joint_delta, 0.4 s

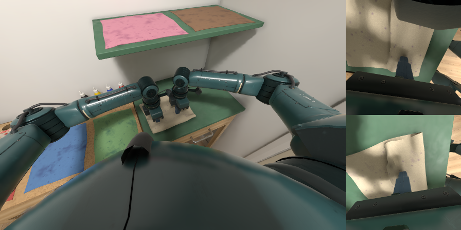R joints 67 34 -83 97 72 -83 -38, 456 -123 829, 1 5 -100, -98 -18 -1, 0. L joints 66 14 -83 90 67 -87 -5, 428 -13 829, 1 -5 -100, -99 -17 0, 0. Torso joints 390. Base. Head -13 54. Camera 100 -16 1308, 57 -13 -81, -22 -97 0

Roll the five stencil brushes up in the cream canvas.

R494513498525496500513500 L494503497526495495522501 B500500500
